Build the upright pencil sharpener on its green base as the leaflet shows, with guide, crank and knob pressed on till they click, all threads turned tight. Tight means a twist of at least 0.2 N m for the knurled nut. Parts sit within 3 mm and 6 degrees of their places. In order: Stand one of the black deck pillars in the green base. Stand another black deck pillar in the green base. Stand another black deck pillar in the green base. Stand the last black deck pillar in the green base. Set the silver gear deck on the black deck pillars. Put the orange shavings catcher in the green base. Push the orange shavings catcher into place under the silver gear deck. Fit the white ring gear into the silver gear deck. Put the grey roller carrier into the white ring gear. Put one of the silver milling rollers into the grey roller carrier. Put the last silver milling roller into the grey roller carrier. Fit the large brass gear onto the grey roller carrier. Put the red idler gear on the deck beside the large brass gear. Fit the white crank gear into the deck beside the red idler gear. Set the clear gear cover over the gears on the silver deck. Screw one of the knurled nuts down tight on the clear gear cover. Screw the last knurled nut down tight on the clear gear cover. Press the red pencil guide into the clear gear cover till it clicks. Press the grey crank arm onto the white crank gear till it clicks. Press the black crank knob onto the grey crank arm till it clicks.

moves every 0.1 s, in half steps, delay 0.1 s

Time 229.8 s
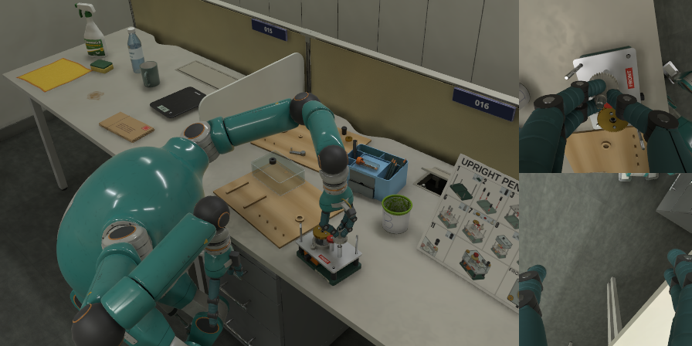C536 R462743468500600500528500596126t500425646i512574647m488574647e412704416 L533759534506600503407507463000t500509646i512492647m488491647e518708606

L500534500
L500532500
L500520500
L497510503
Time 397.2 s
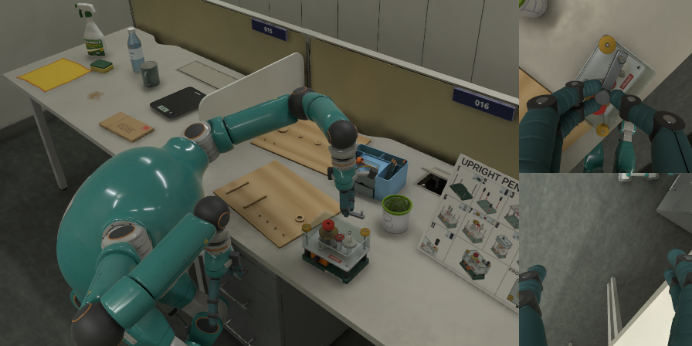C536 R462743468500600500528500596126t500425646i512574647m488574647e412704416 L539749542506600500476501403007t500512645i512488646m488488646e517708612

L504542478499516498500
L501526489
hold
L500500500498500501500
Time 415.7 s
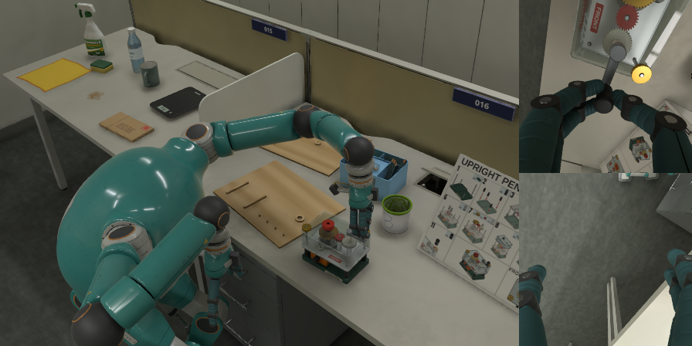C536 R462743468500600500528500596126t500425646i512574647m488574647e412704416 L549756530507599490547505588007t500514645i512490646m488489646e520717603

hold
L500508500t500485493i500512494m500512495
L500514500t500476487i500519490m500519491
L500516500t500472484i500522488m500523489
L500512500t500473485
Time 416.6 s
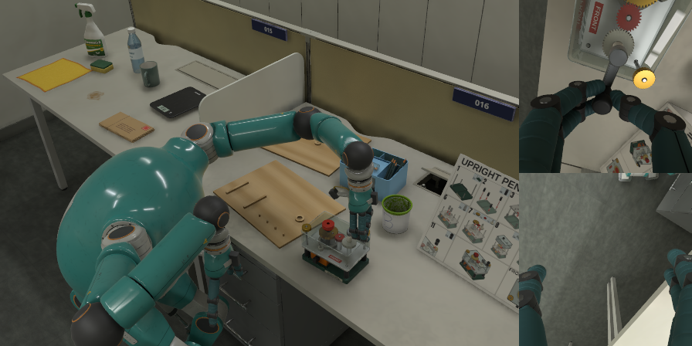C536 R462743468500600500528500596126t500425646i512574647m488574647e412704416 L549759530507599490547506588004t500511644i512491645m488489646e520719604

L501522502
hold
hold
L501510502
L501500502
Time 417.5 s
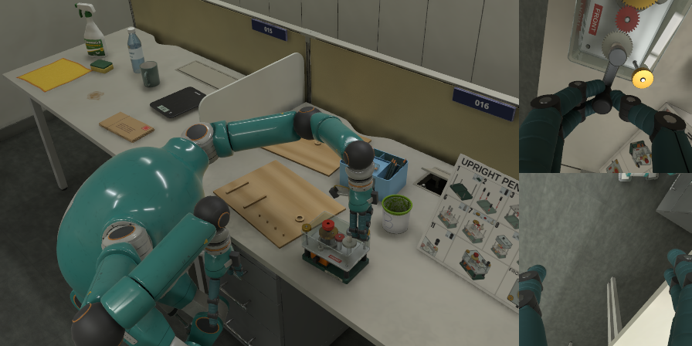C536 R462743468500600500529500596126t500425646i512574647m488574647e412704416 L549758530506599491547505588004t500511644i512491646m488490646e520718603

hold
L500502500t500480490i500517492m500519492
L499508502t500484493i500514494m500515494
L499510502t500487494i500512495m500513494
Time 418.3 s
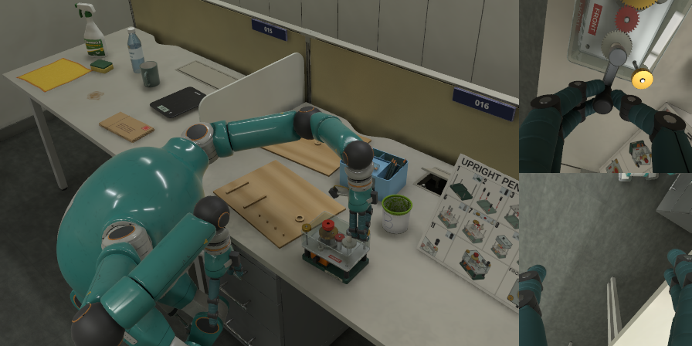C536 R462743468500600500528500596126t500425646i512574647m488574647e412704416 L549759530507599491547505588005t500513645i512491646m488489646e520718604

L500502500i500507498m500508497
Lt500492497i500506498
Lt500493497
Lt500495498i500505498m500506498
Lt500498499i500502499m500502499
Lt500501500i500499500m500499500
Lt500502500i500498500m500498500
Lt500503500i500497500m500497500
Lt500504500i500496500m500496500
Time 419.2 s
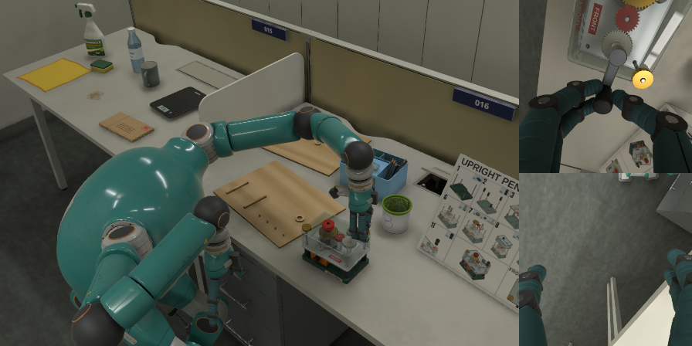C536 R462743468500600500528500596126t500425646i512574647m488574647e412704416 L549759530507599491547505588010t500515645i512489646m488487647e520718603

Lt500507500i500489500m500491500
Lt500505500i500491500m500491499
Li500494500m500494499
Lm500498500
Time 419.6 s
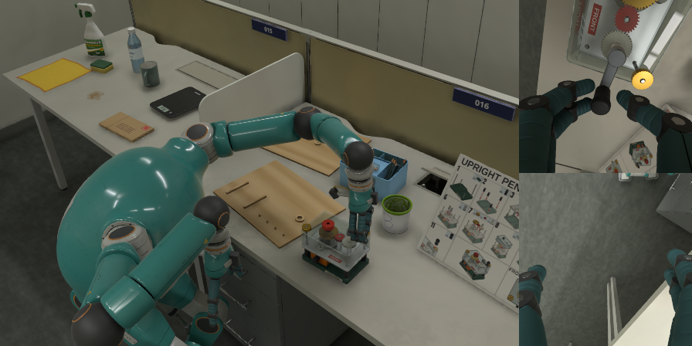C536 R462743468500600500528500596126t500425646i512574647m488574647e412704416 L549759530507599491547505588025t500521645i512480646m488479646e520719604

Lm500501500
hold
L500496500m500501500
L500484500
L500470500
L500460500
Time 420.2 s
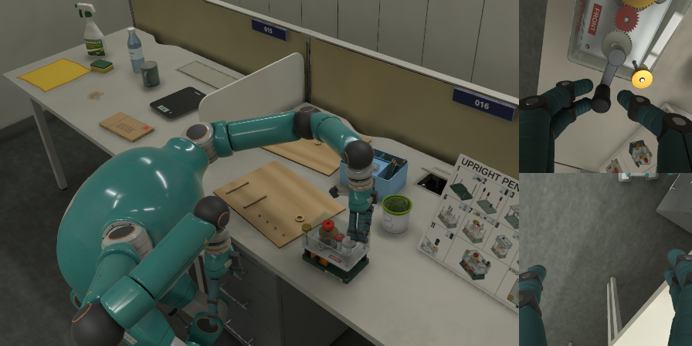C536 R462743468500600500528500596126t500425646i512574647m488574647e412704416 L549758530507599491547505588026t500521645i512479646m488479646e520718603

L500458500
L500472500
hold
hold
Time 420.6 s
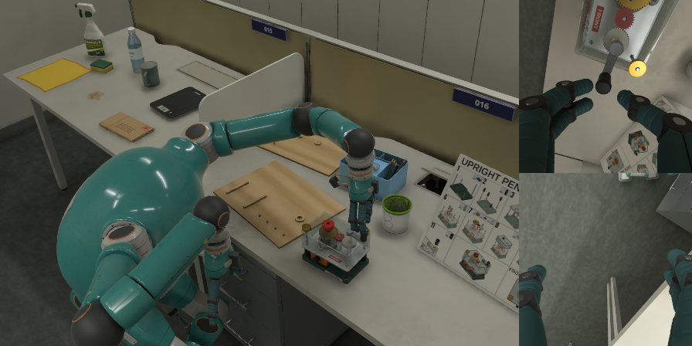C536 R462743468500600500528500596126t500425646i512574647m488574647e412704416 L549750530507599491547505588026t500521645i512479646m488479646e519714602

L501488520
L503474543501500502500
L506470569502500501500
L510474589505500503500
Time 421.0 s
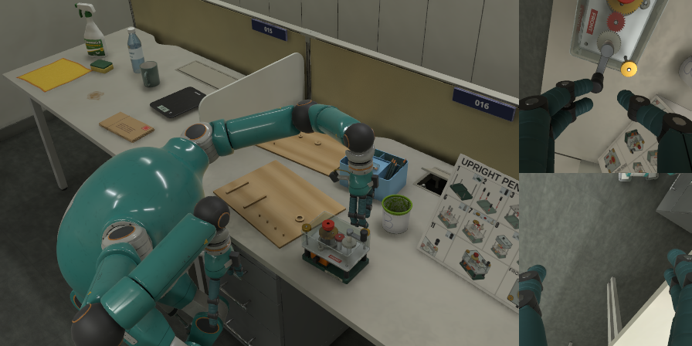C536 R462743468500600500528500596126t500425646i512574647m488574647e412704416 L549747535506599491547505588026t500521645i512479646m488479646e519713605

L511482601505500503500e488486576
L510490603505500505500e480474578
L510494605e478484579
L510496603505500503500e477498575
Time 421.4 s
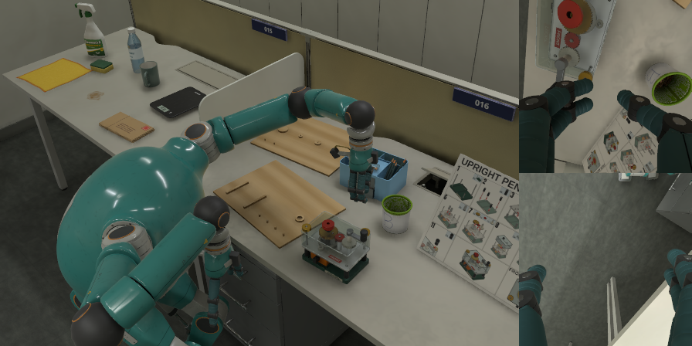C536 R462743468500600500528500596126t500425646i512574647m488574647e412704416 L551743555504600494547503588026t500522645i512479646m488479646e516709621

L510500605505500505500e477500567
L510502605505500505500
L509502601505500503500
L509502593505500503500
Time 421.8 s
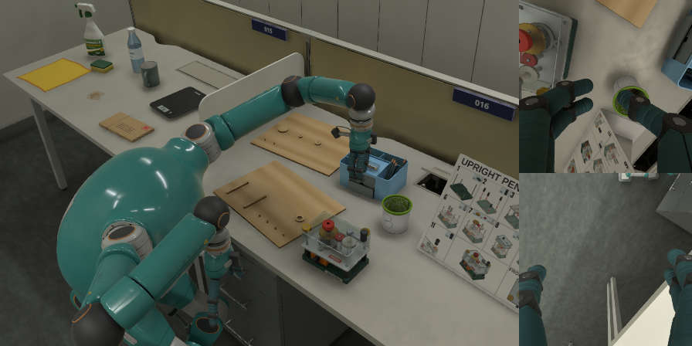C536 R462743468500600500528500596126t500425646i512574647m488574647e412704416 L553743578502600497547502588026t500522645i512479646m488479646e511709637

L508500575
L506498550502500501500
L501500527
hold
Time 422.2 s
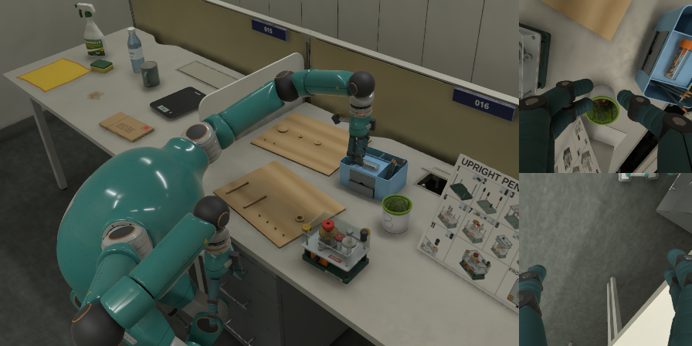C536 R462743468500600500529500596126t500425646i512574647m488574647e412704416 L555743594500600499547501588026t500522645i512479646m488479646e506710646

hold
hold
hold
hold
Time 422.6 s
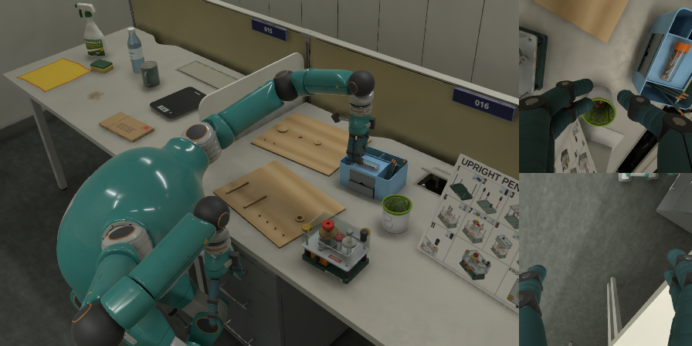C536 R462743468500600500529500596126t500425646i512574647m488574647e412704416 L555743596500600500547500588026t500522645i512479646m488479646e506710646

hold
hold
hold
hold
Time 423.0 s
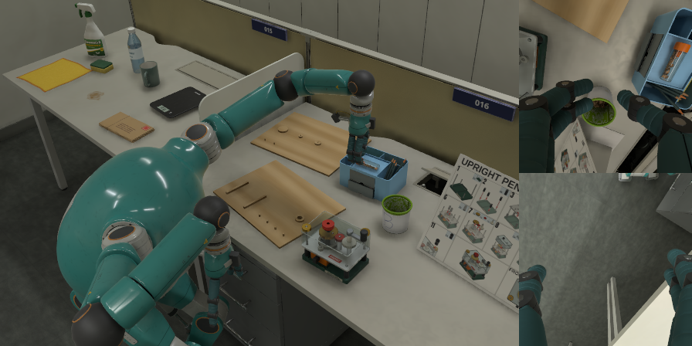C536 R462743468500600500528500596126t500425646i512574647m488574647e412704416 L555743596500600500547500588026t500522645i512479646m488479646e506710646

done
